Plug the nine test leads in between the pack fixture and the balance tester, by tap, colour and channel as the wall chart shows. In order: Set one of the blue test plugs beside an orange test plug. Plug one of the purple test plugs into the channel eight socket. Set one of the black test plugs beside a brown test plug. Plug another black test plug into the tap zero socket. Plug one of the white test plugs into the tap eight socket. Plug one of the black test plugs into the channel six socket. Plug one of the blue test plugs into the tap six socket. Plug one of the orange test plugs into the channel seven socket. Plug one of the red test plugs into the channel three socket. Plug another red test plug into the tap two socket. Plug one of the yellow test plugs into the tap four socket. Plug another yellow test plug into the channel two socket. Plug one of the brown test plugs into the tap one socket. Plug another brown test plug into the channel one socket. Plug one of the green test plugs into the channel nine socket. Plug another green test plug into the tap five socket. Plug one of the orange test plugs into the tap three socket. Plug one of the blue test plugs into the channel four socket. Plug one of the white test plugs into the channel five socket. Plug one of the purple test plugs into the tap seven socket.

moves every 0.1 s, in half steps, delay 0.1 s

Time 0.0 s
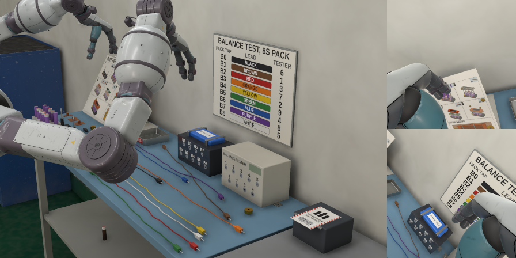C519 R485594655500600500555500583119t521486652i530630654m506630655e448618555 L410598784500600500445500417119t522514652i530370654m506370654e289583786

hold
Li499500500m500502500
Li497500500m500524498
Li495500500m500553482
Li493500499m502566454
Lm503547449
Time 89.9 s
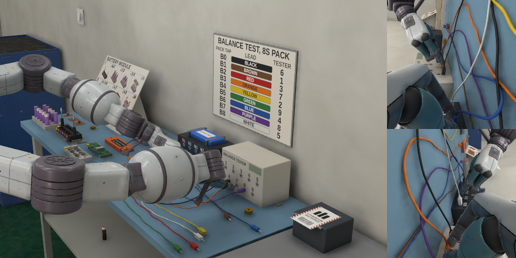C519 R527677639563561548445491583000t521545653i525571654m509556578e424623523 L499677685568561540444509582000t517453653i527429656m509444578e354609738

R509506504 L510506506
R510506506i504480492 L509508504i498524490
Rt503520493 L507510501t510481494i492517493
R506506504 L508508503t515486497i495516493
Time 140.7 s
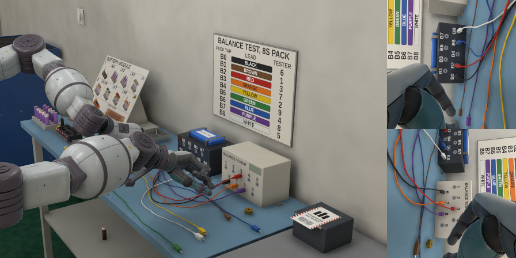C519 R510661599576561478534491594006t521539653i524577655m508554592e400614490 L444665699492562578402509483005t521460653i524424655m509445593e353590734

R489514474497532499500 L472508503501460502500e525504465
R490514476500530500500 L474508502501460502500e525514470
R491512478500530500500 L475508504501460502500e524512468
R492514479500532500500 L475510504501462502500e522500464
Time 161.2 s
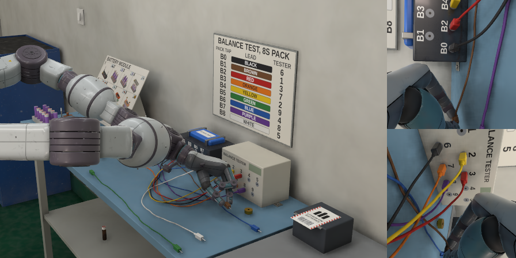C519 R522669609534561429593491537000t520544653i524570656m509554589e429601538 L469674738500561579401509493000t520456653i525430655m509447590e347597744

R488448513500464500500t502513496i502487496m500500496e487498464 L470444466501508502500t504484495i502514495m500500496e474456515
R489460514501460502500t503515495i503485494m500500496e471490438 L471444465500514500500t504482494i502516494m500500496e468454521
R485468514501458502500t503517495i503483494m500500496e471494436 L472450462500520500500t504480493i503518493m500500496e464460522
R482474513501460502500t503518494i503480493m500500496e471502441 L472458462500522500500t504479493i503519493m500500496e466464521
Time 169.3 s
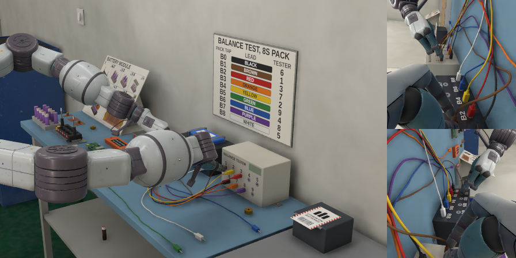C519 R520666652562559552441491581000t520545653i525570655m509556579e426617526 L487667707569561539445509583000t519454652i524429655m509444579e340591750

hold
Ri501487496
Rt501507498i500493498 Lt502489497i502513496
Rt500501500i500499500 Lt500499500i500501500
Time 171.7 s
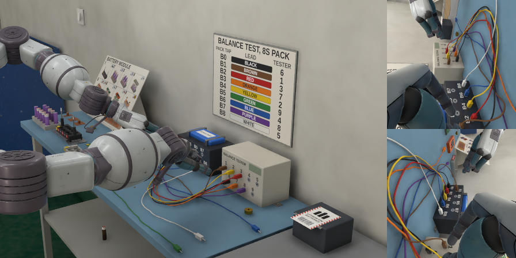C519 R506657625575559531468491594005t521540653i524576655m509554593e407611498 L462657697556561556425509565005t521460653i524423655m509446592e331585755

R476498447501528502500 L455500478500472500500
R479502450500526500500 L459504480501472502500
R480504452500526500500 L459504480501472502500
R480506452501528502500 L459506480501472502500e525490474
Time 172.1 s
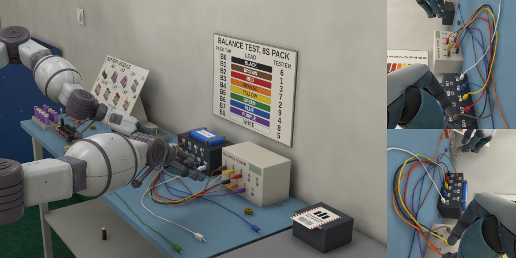C519 R502658615579559518485491598005t521540653i524576655m509554593e398613489 L454657693546562564415510551005t521460653i524423655m509446592e334584752

R479506445501532502500 L454508480501468502500e530490470
R479506439500534500500 L452508479501466502500e538492459
R479508436500536500500 L449510478501464502500
R480510438500538500500 L452512479503462501500
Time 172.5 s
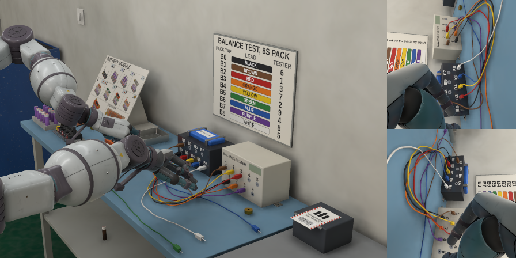C519 R497659599580560496512490599005t521540653i524576655m509554593e390619482 L441659689527562573404510527005t521460653i524423655m509446592e340583746

R481512440500538500500 L453514481504462503500
R481512440500538500500 L453516481502464504500e542506454
R484512441498538501500e480518487 L454516480501464502500e542508454
R484514441498538501500e487516491 L455516482501462502500
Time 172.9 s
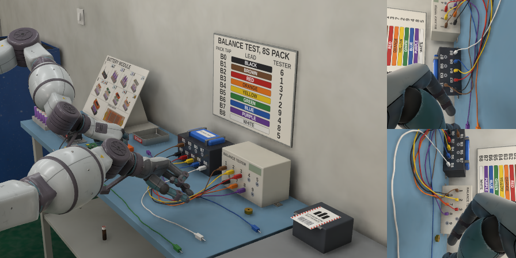C519 R494661587576560477536490593005t521540653i524576655m509554593e384622478 L432661686510562578401510505005t521460653i524423655m509446592e348584738

R487518442498538501500 L459518485501462502500
R488522444499540503500 L462518486502464504500e536520460
R488520445500540500500 L462522486502464504500e537506448
R488522448498538501500 L464522487503464501500e532492448
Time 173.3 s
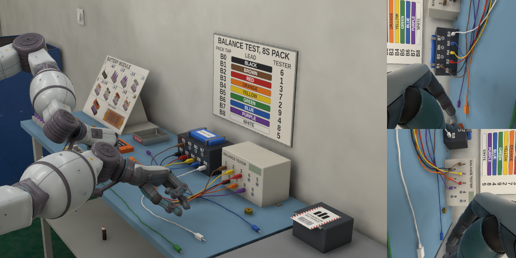C519 R491665574567561457560490579005t521540653i524576655m509554593e383624477 L422665683489562577403509479005t521460653i524423655m509446592e355588730

R490526449498538501500 L467522487503464501500e530486445
R496526455499538503500 L470526490501464502500e527492451
R498528465499536503500 L477528494499466503500e524504459
R498526474496530502500 L485526496501472502500e520500463
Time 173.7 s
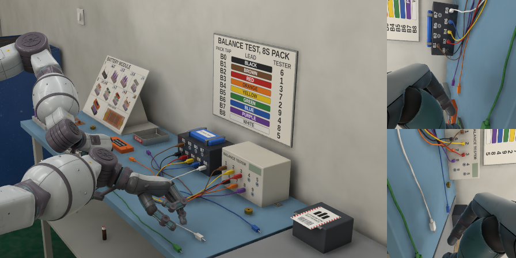C519 R489671564552562441579490560005t521540653i524576655m509554593e386622479 L415670681470562573411509456005t521460653i524423655m509446592e360586721

R499524485496518502500 L492522497501484502500e514504475
R501520493498508501500 L496520497500492500500e508508489
R501512497
hold
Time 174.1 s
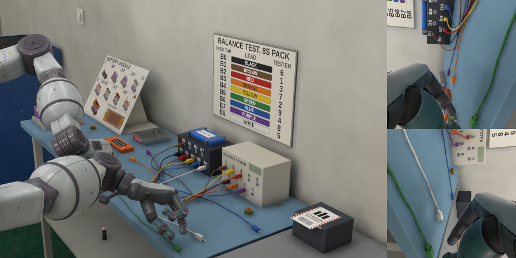C519 R488675561547561436584491554005t521540653i524576655m509554593e389620481 L414674681464562570415509449005t521460653i524423655m509446592e362587718

L500500500
hold
R500502500 L500504500
R501514497 L500516500
R501526497 L500528500500502500500
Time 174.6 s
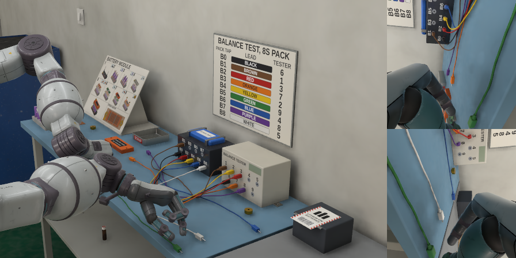C519 R488675561547561436584491554005t521540653i524576655m509554593e389620481 L414675681464562570415509449005t521460653i524423655m509446592e363588718

R501530497 L500532500
R500526500 L500528500e507524501
R500522500 L497524499e503524505
R498518501 L497518499
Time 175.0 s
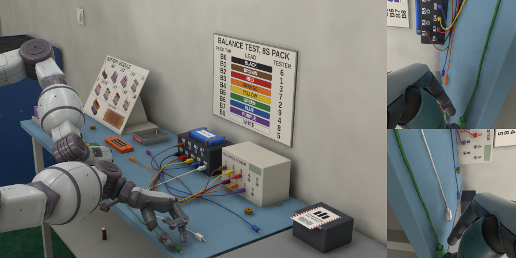C519 R489681561547561436584491554005t521540653i524576655m509554593e390620482 L414681681465562570414509449005t521460653i524423655m509446592e364593718

R498516501 L500514500
R500514500 L500514500
hold
R501508497 Lt502501501
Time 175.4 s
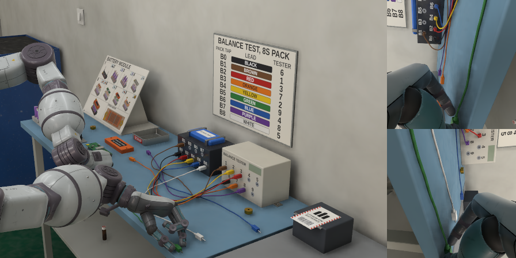C519 R488683561547561436584491554005t519540653i524576655m509554593e391620483 L413683681465562571414509449005t520459652i524423655m509446592e364595718

Rt503500501 Lt502498500i500504499
Lt503493499i501508498m500500497
Rt503501501i500497500 Lt503488497i502514496m500501496
Rt503504500i501494500 Lt504482495i503518494m500500496
Rt503506500 Lt503484495i503518494m500500496
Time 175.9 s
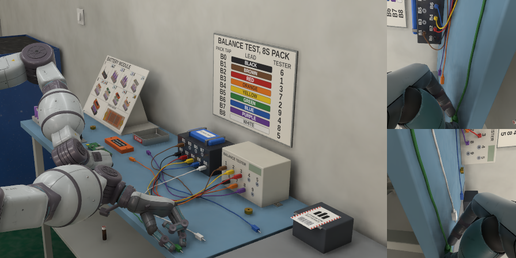C519 R488683561547561436584491554004t519541653i524576655m509554593e391620483 L414683681465562571414509449000t520455652i524427654m509446589e364595718

Ri501492500 Li503518494m500500496
Rt502505500i501491499 Lt503485495m500500496
Rt502505498i501492497 Lt503484494i503519493m500500496
Rt503513496i503485494m500500497 Lm500500496
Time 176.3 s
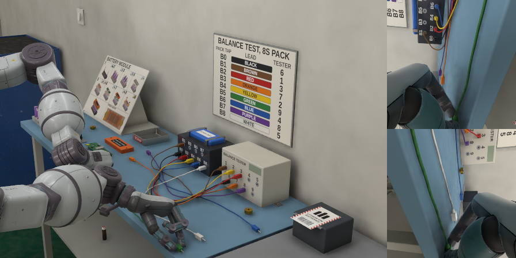C519 R488683562548561436584491554000t520544654i524573657m509554593e391620483 L414683681465562571414510449000t520454652i524428654m509446584e364595718

Rt504520493i504478491m500499496
Rt503520493i504476491 Lm500499497
Ri504476491m500500496
R499506498m500500496 L502504499
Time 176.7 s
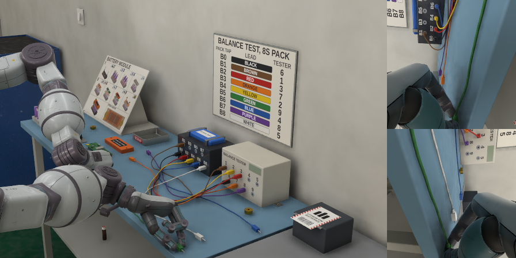C519 R489683562548561436584490554000t520547653i524573656m509553589e391620483 L414683681465562571414510449000t520454652i524428654m509445580e364595718

R501494502t504519493m500500496 L505492497
R504478509499496503500m500500496 L511478495499504503500
R508466521501484502500t504517494i504479492m500500496 L523462493498516501500t503486496i503515495m500499499e491490513
R510464529501470502500t503511497i502486495m500500496 L535456494500528500500t502493498i502509497e487500527
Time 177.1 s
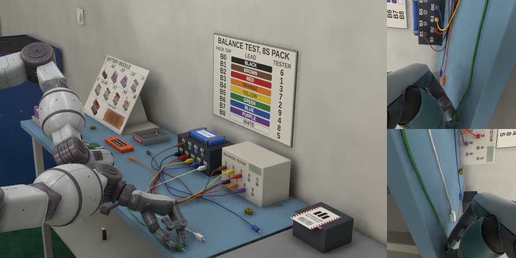C519 R489680563549561437582492556000t519546653i524572656m509554583e390620482 L416680680466561571413509452000t520454652i524428654m509445579e363593718

R514468533500464500500t503510497i502487496m500500497 L540460496500534500500i501508498
R521476534500462500500t503512496i502485495m500501498 L546470497500536500500t502491497i501510497
R525484537500460500500t504515495i503483494m500502498 L549474496499538498500t502488497i501512496
R525488537502460499500t504517494i503481493 L550480497499538498500t502486496i502514495
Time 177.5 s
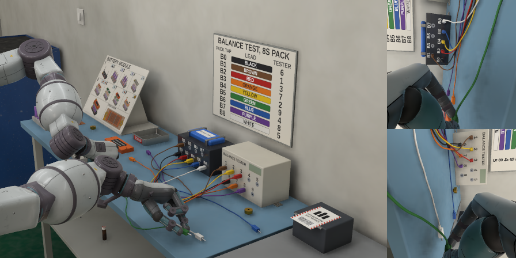C519 R493674571563561451566492575000t519545653i524571655m509555580e385623479 L425673679484561578404508474000t520455652i524428654m509444578e360589722

R527490536502460499500t504519493i503479492 L552480501499538498500t503484495i503516494e478486531
R528492538503462501500t504521492i504477491 L552482501499538498500t503482494i503518493
R530494538501462502500t504521493 L555486502499538498500
R531496540500460500500 L556488501499538498500i503519493
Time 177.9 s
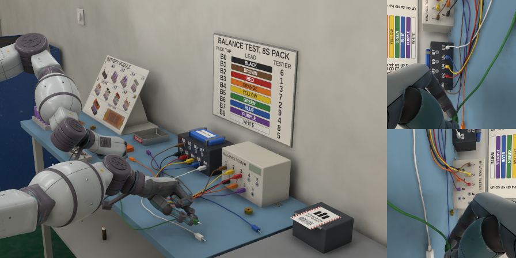C519 R500672581574561473539492592000t519546653i524571655m509556579e385623479 L439668679509561579400508504000t520455652i524429654m509444578e356586728

R533498539500460500500 L555490504497538499500e477490529
R534500537503462501500 L555490506497538499500e475488530
R530498534503466501500 L552490505497534499500
R529502530500468500500 L547494505499530498500
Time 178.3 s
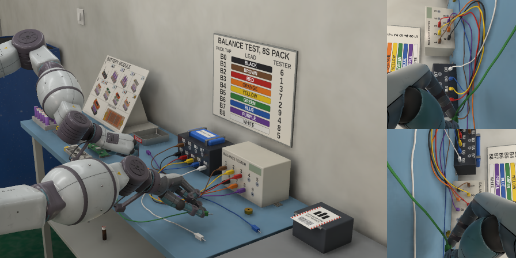C519 R506672589578562492516492598000t519545653i524571655m509556579e390619482 L450666679526561575404508527000t520455652i524429654m509444578e352584733

R528502529500472500500 L543496505499528498500
R526502525500476500500 L537498506497524499500
R522500522500478500500t505519494i504480493 L532496506497522499500e485500519
R521500521500480500500t504513496i502486495 L531496505499522498500e486496516
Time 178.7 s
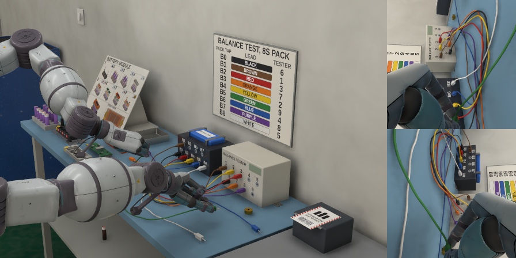C519 R511672596579561507497492600000t519545653i524571655m509556579e395616486 L459666680539562568410508544000t520455652i524429654m509444578e349585737

R521502521501480502500t504510498i501489497m500500499 L534496505499520498500
R522502522500480500500e528496524 L535498507497520499500e495506512
R523504524500478500500e529504526 L535502507498522501500e492508515
R526506525500476500500i502489496 L538500508500524500500e492512515
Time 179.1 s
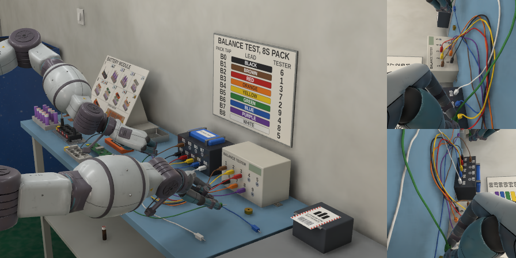C519 R516672601577562519482492598000t520544654i524571656m509556578e401615491 L466665680549562562418509556000t520455652i524429654m509444578e347585740

R535502534500470500500 L550498511499528498500e490510516
R543506541500466500500t503512496i502488496m500500501 L561500514499534498500e493510513
R550510547500464500500 L567504518497536499500e497512508
R553510547500466500500t503514495i502486495 L568506520497534499500
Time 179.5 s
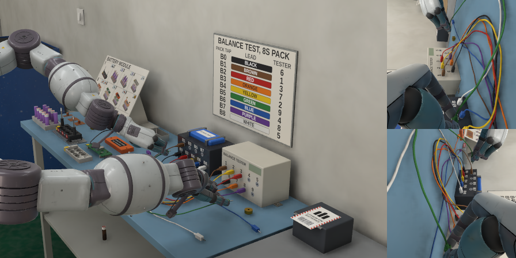C519 R523674609570562536461492592000t521545653i524571656m509556578e412615503 L478665682561561551432508572000t520455652i524429654m509444578e346587741

R552510546500472500500t503516495i503484494e560520584 L565508523499526498500
R547510541500482500500t503518494i503482493 L558508522500518500500t504481493i503518493
R535512530t503520493i503480493 L545508518498510501500
R523504520t503518494i502482494 L528502511
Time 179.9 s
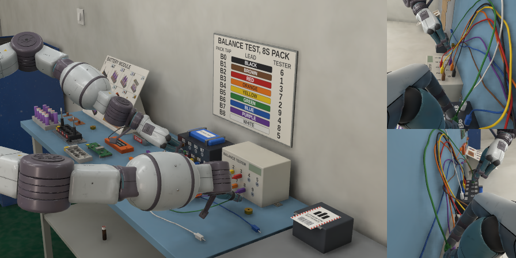C519 R533676619562562548445491583000t520545653i524571655m509556579e422619519 L491666686568561540444508583000t520455652i524429654m509444578e350588737

R511502508t504516495i503484495 L510502506
Rt503510497i502489497m500500499 Lt503488496i502512496
Lt503493498i501507498
L500502500
